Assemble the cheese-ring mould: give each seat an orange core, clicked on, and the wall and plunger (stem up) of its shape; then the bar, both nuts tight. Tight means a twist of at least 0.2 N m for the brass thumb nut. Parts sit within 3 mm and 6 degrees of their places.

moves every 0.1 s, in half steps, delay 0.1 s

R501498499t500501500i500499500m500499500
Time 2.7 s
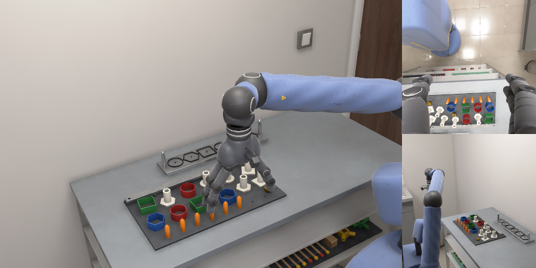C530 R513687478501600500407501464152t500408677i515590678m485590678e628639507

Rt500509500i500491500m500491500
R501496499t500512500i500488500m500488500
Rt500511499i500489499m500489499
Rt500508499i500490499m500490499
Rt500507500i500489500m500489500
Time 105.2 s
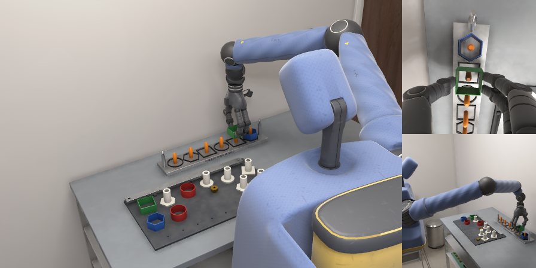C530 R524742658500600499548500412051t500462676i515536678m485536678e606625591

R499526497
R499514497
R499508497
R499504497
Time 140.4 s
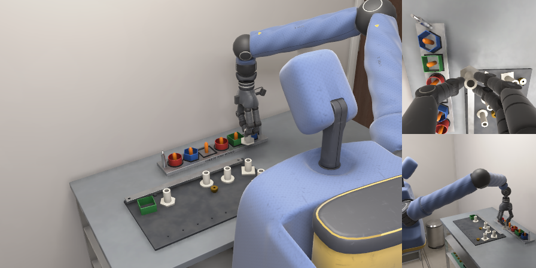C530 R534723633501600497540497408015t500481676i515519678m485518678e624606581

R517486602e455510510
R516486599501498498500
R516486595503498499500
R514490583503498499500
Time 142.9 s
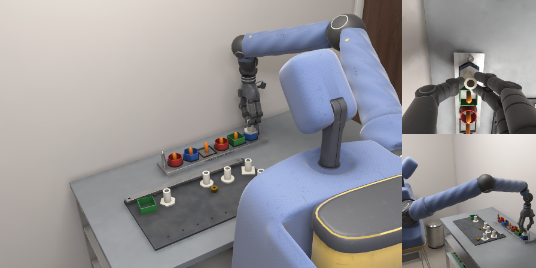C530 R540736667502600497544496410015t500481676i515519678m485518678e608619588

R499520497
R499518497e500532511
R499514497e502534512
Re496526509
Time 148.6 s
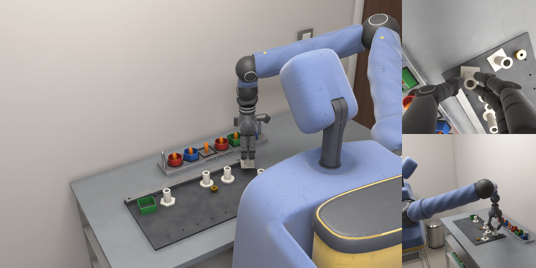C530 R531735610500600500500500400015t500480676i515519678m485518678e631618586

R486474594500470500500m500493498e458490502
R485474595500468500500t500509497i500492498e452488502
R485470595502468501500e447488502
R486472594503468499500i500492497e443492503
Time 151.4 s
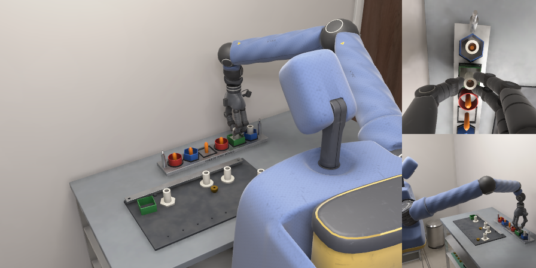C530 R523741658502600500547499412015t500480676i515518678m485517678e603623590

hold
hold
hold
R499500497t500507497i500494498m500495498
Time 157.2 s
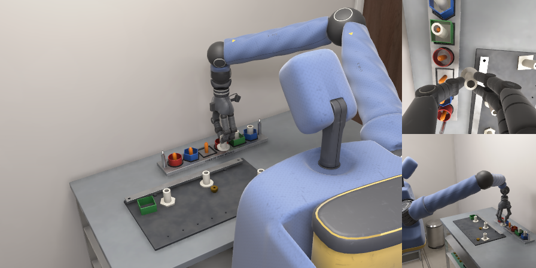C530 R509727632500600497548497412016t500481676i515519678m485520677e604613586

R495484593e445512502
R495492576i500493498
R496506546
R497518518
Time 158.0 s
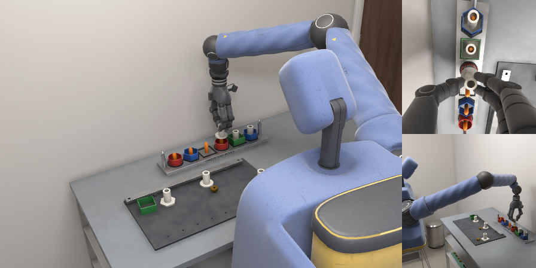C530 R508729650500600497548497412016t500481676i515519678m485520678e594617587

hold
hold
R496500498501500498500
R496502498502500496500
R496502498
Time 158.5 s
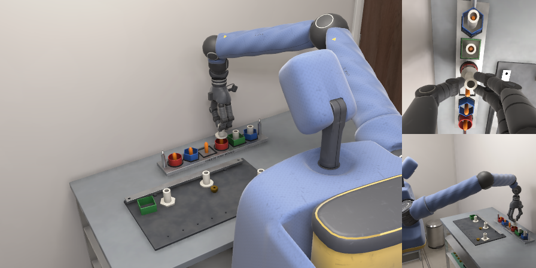C530 R508729650501600497548497412016t500481676i515519678m485520678e592617587

R496502498
R499508497
R499516497
R499522497
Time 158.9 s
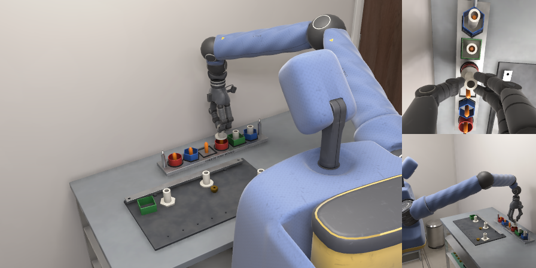C530 R507731650502600497548497412016t500481676i515519678m485520678e592618587

R499522497
R499522497
R499522497
R500522496
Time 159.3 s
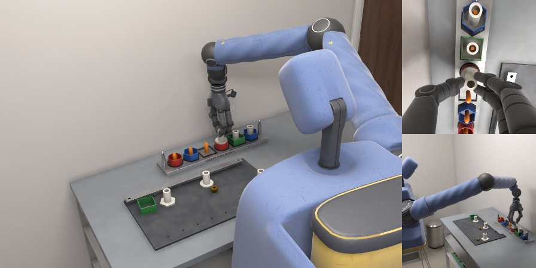C530 R507737650502600497548497412016t500481676i515519678m485520678e592622588

R500522496
R499518497
R499514497
R499506497
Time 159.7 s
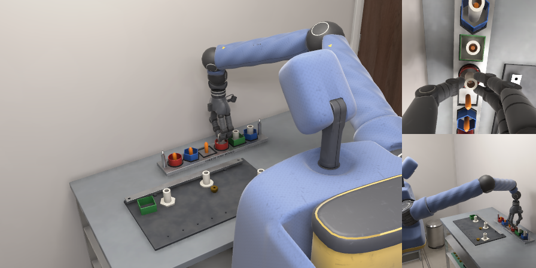C530 R507742650502600497548497412016t500481676i515519678m485520678e592624589

hold
hold
R499500497t500503499i500497499m500498499
Rt500501500i500499500m500499500
Rt500498500i500502500m500502500
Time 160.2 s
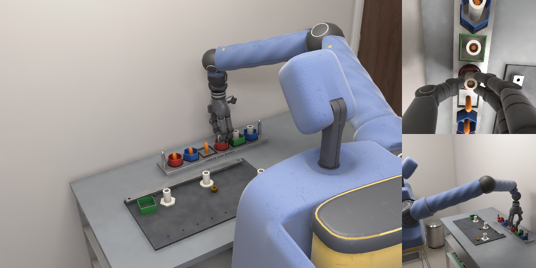C530 R507742650502600497548497412017t500480676i515519678m485520677e592625590

Rt500497500i500503500m500503500
Rt500496500i500504500m500504500
R499496497t500491500i500507500m500507500
R499482497m500505500
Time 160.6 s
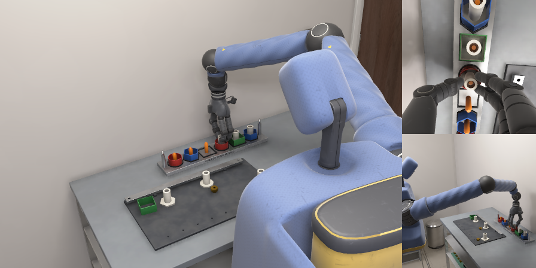C530 R507743650502600497548497412026t500475677i515524678m485524678e592625590

R498464495t500495500
R492452484
R484452470
R469466449e490480492
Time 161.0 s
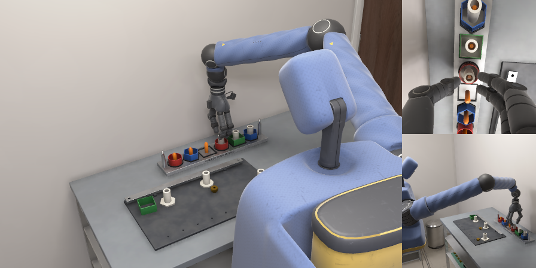C530 R506735647501600498548497412035t500471677i515528678m485527678e593620588

R456484428500502500500e487488495
R447496412e486496497
R446498409500500500500e484500498
R444498408e482500497
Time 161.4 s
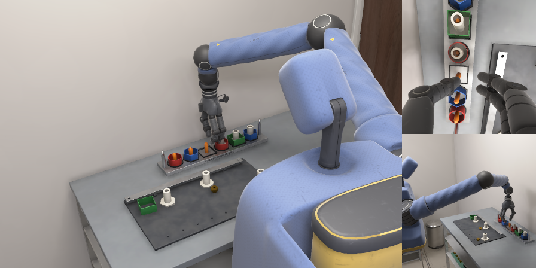C530 R495733630501600498547498412035t500471677i515528678m485527678e591617587

R445498407
R445498407499500502500
R445498407
R445498407
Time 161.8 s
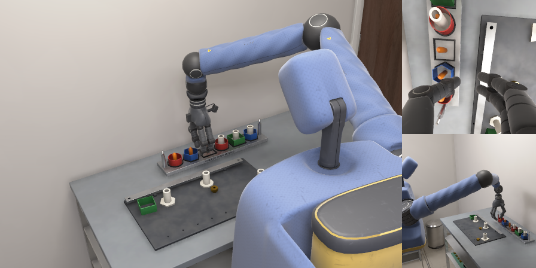C530 R484733611501600499547499412035t500471677i515528678m485527678e586616586

R444498408500500500500e458500492
R444500408
R443498406
R445498407499500502500
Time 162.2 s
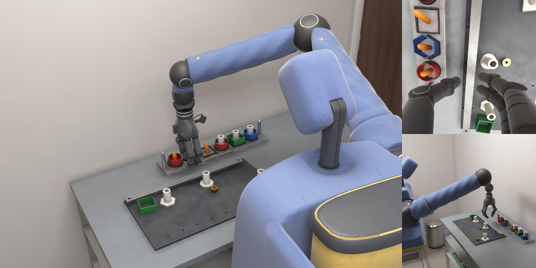C530 R472733591501600499547499412035t500471677i515528678m485527678e576616583

R445498407
R447500407e446500485
R446500409500500500500e442502483
R452500420e450508486
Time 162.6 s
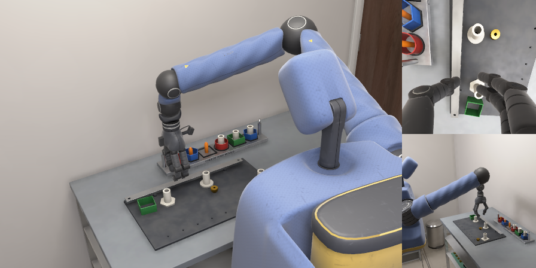C530 R462734574500600500547500412035t500471677i515528678m485527678e568616581

R461504437e459512490
R477512461
R489518480
R497514492
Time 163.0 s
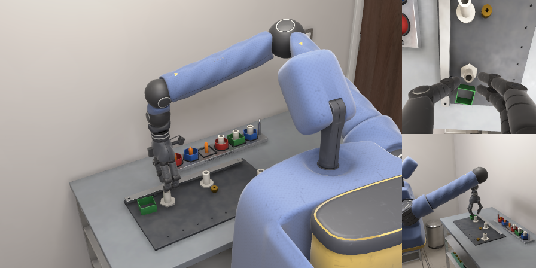C530 R455736563500600500547500412035t500471677i515528678m485528678e559617578

hold
R499498497
R499496497502500501500
hold
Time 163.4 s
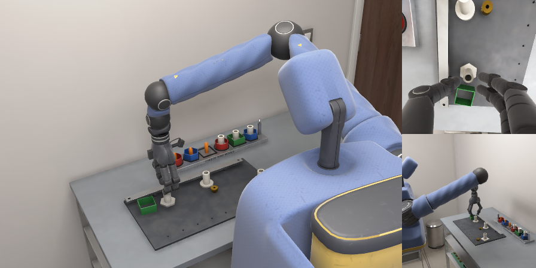C530 R455737563500600500547500412035t500471677i515528678m485528678e558618579

R499498497
R498502499
R497514501
R499526502t500504500i500496500m500497500
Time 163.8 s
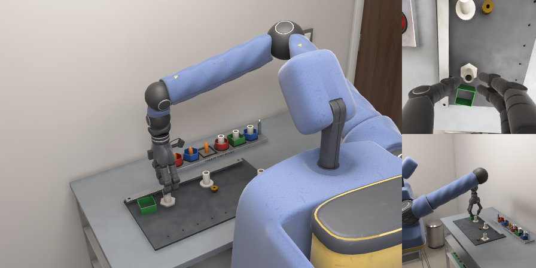C530 R455738563500600500547500412035t500471677i515528678m485528678e558619579

R499532502498502499500t500505500m500496500
R500530500t500505500i500496500
R499516497t500505500i500496500m500496500
R499504497t500505500i500496500m500496500
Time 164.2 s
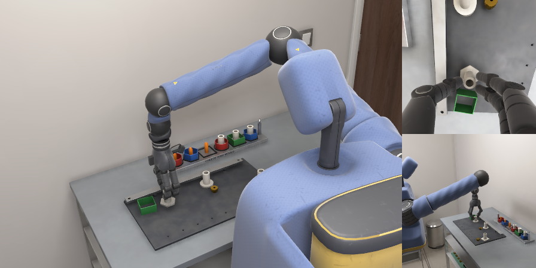C530 R455744563500600499546499411026t500475676i515524678m485524678e557623580

Rt500505500i500496500m500496500
Rt500505500i500496500m500496500
Rt500499500i500501500m500496500
Rm500496501
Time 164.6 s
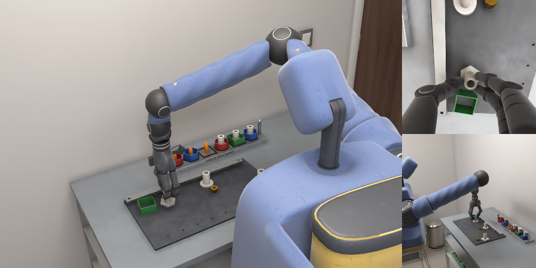C530 R455744563500600499546500411019t500479677i515521678m485520678e557623580

Rt500504498i500497499m500500499
Rt500509497i500494499m500498499
Ri500495499m500499499
Ri500494498m500497499
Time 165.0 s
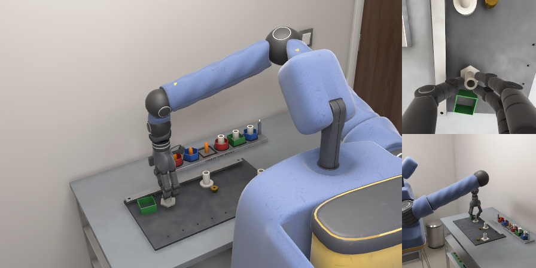C530 R455744563500600499546499411017t500480676i515521678m485519678e557623580

R499494497
R499482497i500493498m500496499
R500466500
R503450510
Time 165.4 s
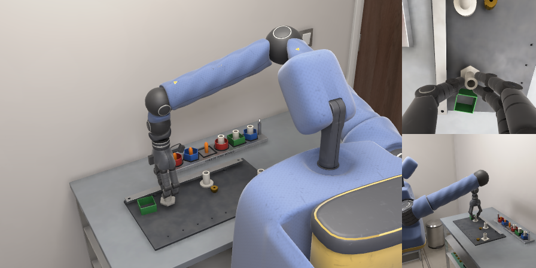C530 R455741564500600499546499411016t500481676i515521678m485518678e558622580

R507440525e518464492
R517452554
R525472583
R529484600
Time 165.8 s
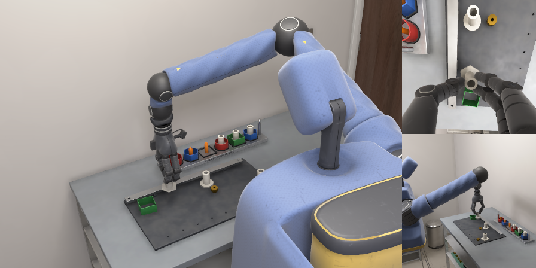C530 R459732575500600499546499411016t500481676i515521678m485518678e564616580

R531484605499502497500t500507498
R532484603i500493498
R530484603500502500500i500492497m500496498e517496505
R531482605t500508497m500495498
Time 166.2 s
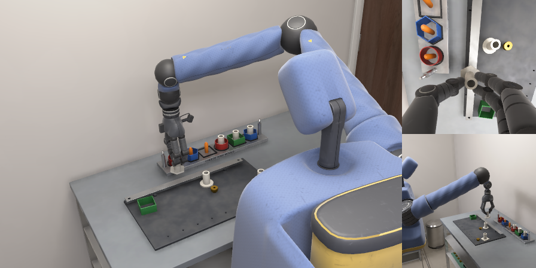C530 R464729595501600498546498411016t500481676i515521678m485518678e568616581

R531482605501502498500i500491497
R531486605t500509497
R529486600
R527490588
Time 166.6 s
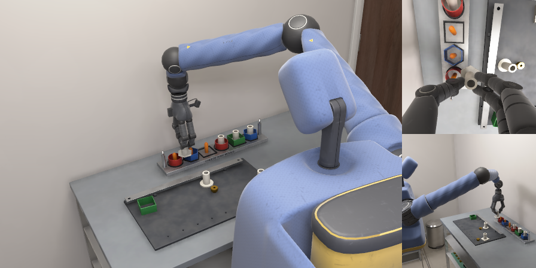C530 R471726618501600497544497410016t500481676i515521678m485518677e570615582

R523496572503502499500
R512508544
R505520519
R500516504
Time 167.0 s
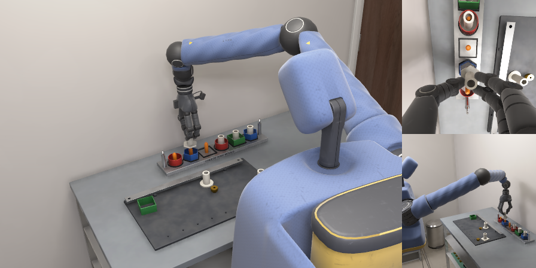C530 R475728632502600497544497410016t500481676i515521678m485518677e569618582

hold
hold
hold
hold
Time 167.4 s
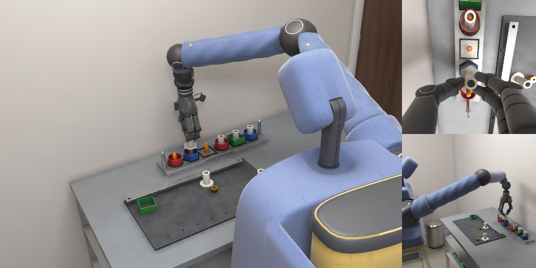C530 R475729633502600498544497410016t500481676i515521678m485518677e569618583

R498500499503500499500
R496502500
hold
R498500499501500498500
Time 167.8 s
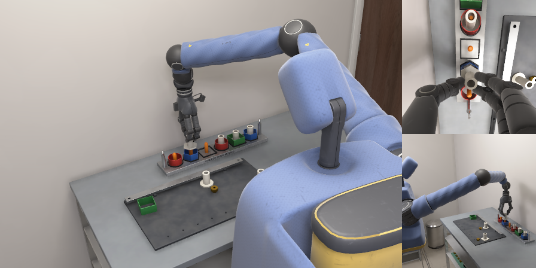C530 R475729633502600499544498410016t500481676i515521678m485518677e568619582

R501508498
R499518497
R501522498
R501524498
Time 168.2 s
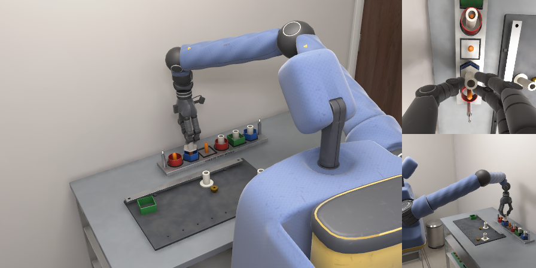C530 R475733633503600499544498410016t500481676i515521678m485518677e568621583

R500524496
R500522496
R499520497e490516503
R499522497e492518503
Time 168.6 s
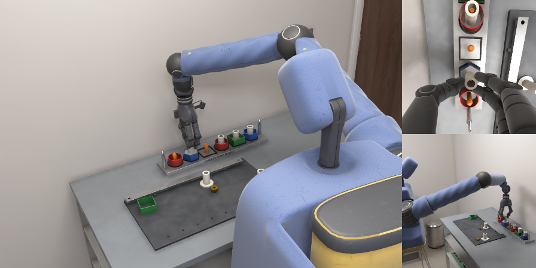C530 R475738633503600499544497410016t500481676i515521678m485518677e568623584

R499518497e492518503
R499514497e494518504
R499506497e495512502
hold
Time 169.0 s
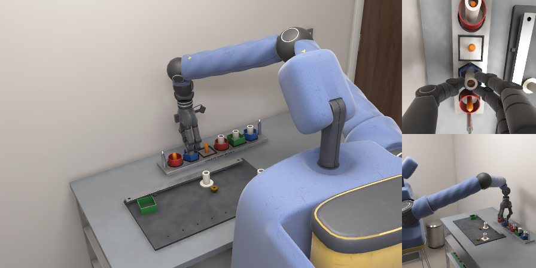C530 R475742633503600499544498410016t500481676i515521678m485518677e567626585

hold
R499498497
Rt500506498i500493498m500497499
R499500497t500502499i500498499m500499499
Rt500499500i500501500m500501500
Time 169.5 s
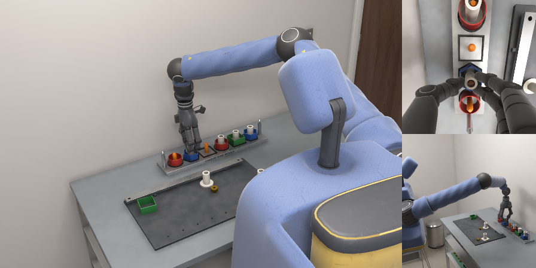C530 R475742633503600499544498410016t500481676i515521678m485518677e567626585

Rt500498500i500502500m500502500
Rt500497500i500503500m500503500
Rt500496500i500504500m500505500
R499496497t500492500i500507500m500508501
R499480497i500504500
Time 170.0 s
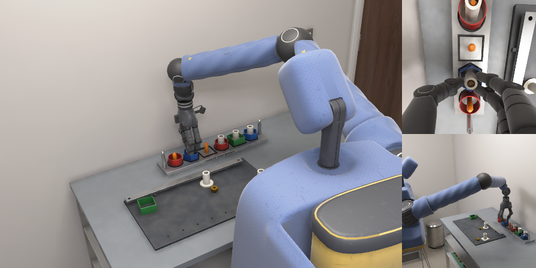C530 R475743633503600499544498410025t500477677i515525678m485522677e567626585

R498464495500498500500
R492448482500490500500
R484440465502480501500t500496500i500503500m500504500
R473448444502472501500t500488500i500511500m500512500
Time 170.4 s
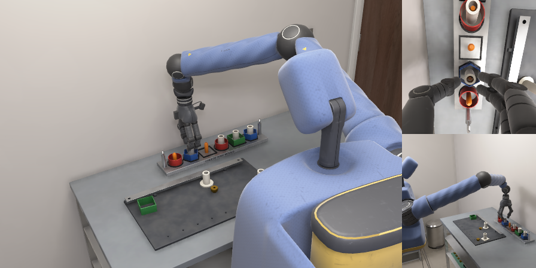C530 R474735631502600499548498412035t500471677i515528678m485528678e568619582

R466466428500466500500t500485500i500514500m500515500
R462480422500464500500
R464486425500462500500
R465492427500462500500t500498500e477480482
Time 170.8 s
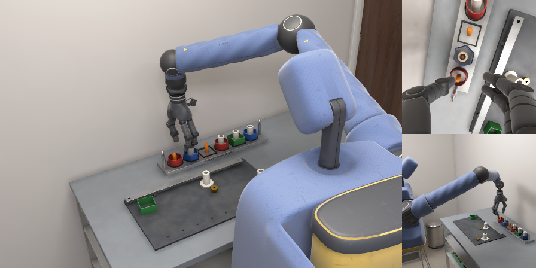C530 R467728616502600501569499427063t500457677i515541678m485542678e565612579

R468498431497464501500e476484484
R469500433497464501500e477490487
R468502435499464502500
R470508436500462500500
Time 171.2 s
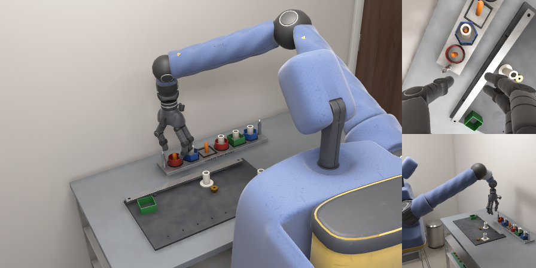C530 R460728602502600501586499449065t500456677i515542678m485543678e561608575

R471512439500462500500
R469512438499464502500
R469512438499464502500
R469512438499464502500
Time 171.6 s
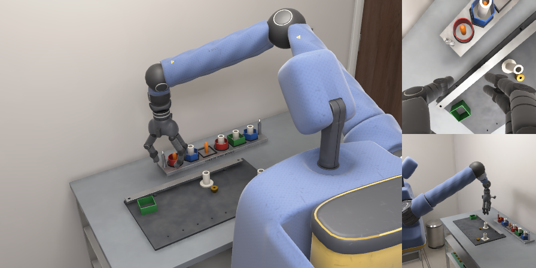C530 R454731589501600501597499475065t500456677i515542678m485543678e556607572

R469512433499464502500
R468512431500464500500
R466514430500464500500
R462516424499462502500
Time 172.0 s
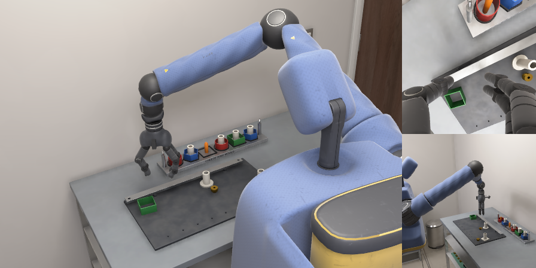C530 R447735575501600501600499502065t500456677i515542678m485543678e549606568

R462516422499464502500
R465518426500468500500
R467520433498474499500e458504476
R478522454497482501500
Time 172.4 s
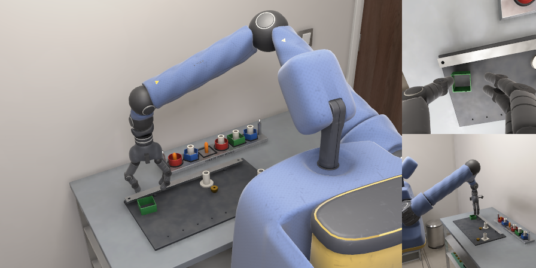C530 R440739560500600501596500527065t500456677i515542678m485543678e539606563

R490524477499492502500
R499516493
R501504498500500500500
hold
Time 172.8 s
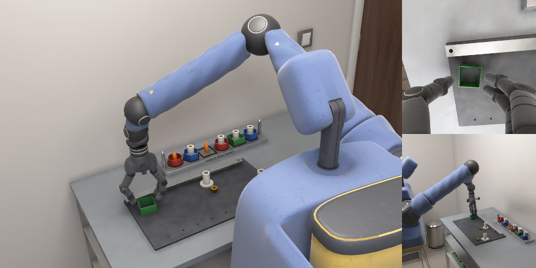C530 R437743555500600500595500533065t500456677i515542678m485543678e537608563

hold
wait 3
R503498499
hold
hold
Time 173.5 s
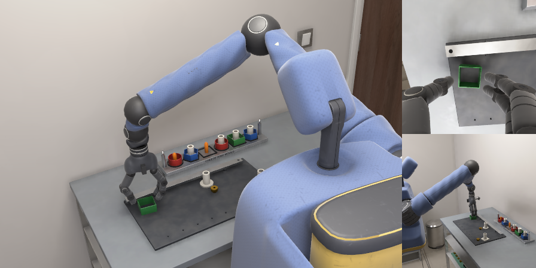C530 R438743555500600500594500533065t500456677i515542678m485543678e538608563

hold
R500512500
R499528502t500504500i500496500m500496500
R500534500500498500500t500505500i500495500m500495500
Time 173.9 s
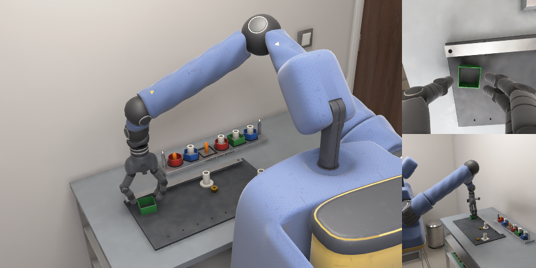C530 R438745556500600500594500533065t500456677i515542678m485543678e537610563

R501530498t500505500i500495500m500495500
R501518498t500505500i500495500m500495500
Rt500505500i500495500m500495500
Rt500501500i500499500m500495500
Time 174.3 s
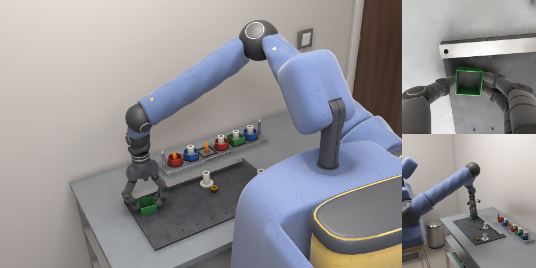C530 R438751556500600500594500534055t500461677i515538678m485538678e536613564

Rt500503499i500498499m500498499
Rt500507498i500495499m500496499
Rt500511497i500492498m500494498
Rm500493499
Rt500510498m500492498
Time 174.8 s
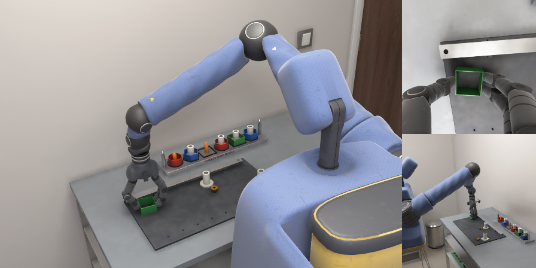C530 R438751556500600500594500534052t500462676i515536678m485536678e536613564

R499494497
R501482498
R504468502500502500500
R514458519500508500500
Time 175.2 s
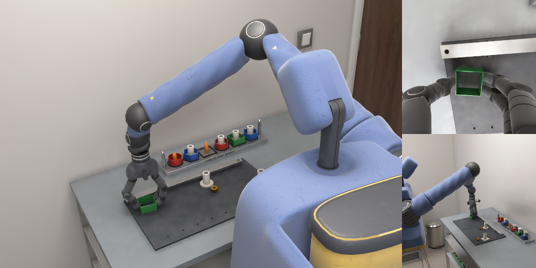C530 R438747556500600500594500533051t500462676i515536678m485536678e537611564

R525454538500516500500
R542464562500526500500
R551476577500532500500
R554482580500536500500
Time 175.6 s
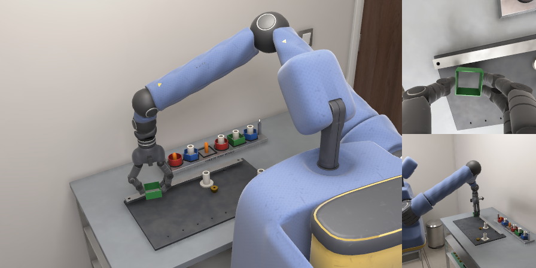C530 R446740569499600500599501516051t500462676i515536678m485536678e548608569

R551482577501538498500
R547484571501538498500e543504522
R544484567501538498500e541506521
R543484565500538500500e539508520
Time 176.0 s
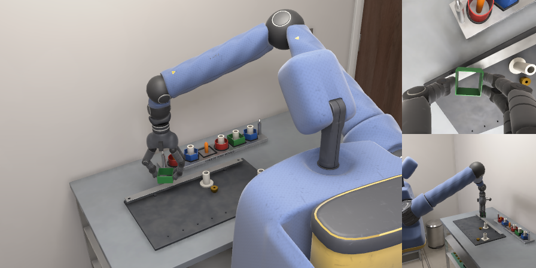C530 R457737585500600500599500488051t500462676i515536678m485536678e559608574

R543486565500538500500
R541486564501536498500
R539486563501536498500
R540486561501538498500
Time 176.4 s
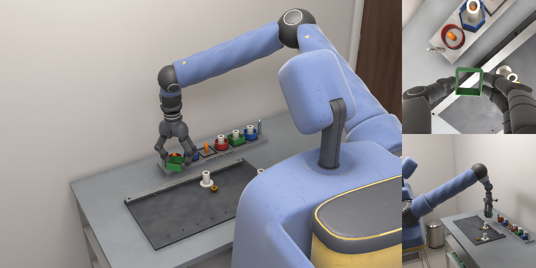C530 R466734599500600500592500461051t500462676i515536678m485536678e568610578

R542484562500538500500
R543484565500538500500
R544488567503536499500
R545492570503536499500
